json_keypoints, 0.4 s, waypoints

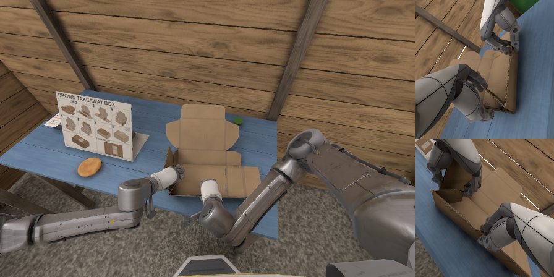R 413 -12 60, 17 -2 -98, 98 6 17, 0, tips 17 40 134, 25 55 136, 7 53 134, -11 49 130. L 475 130 78, 38 3 -93, -54 82 -19, 54, tips 13 -16 134, 25 -86 135, 7 -85 135, -11 -86 131. Base. Camera 129 -1 765, 65 -3 -76, -5 -100 0
{"right": {"points": [392.2, -9.8, 178.4, 403.2, -12.3, 58.5, 422.9, -11.1, 62.0], "thumb": [16.9, 40.4, 133.8], "index": [25.3, 54.5, 135.5], "middle": [7.0, 53.2, 134.0], "ring": [-11.4, 49.4, 130.0]}, "left": {"points": [429.4, 125.8, 188.8, 454.7, 159.9, 70.7, 494.7, 99.5, 84.8], "thumb": [12.9, -15.6, 133.9], "index": [25.0, -85.8, 135.4], "middle": [6.6, -85.5, 135.4], "ring": [-11.3, -86.5, 131.2]}, "base": [0.0, 0.0, 0.000]}

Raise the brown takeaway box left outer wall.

{"right": {"points": [394.8, -11.3, 171.3, 404.4, -14.4, 51.3, 424.2, -13.2, 54.6], "thumb": [22.9, 82.5, 110.8], "index": [18.5, 30.8, 122.6], "middle": [5.5, 42.6, 127.8], "ring": [-11.0, 46.1, 128.0]}, "left": {"points": [437.3, 90.1, 187.3, 462.7, 132.3, 73.8, 487.4, 77.1, 74.9], "thumb": [13.6, -19.0, 134.1], "index": [24.9, -85.2, 135.6], "middle": [6.6, -85.6, 135.5], "ring": [-11.3, -86.7, 131.2]}, "base": [-0.1, 0.0, 0.000]}
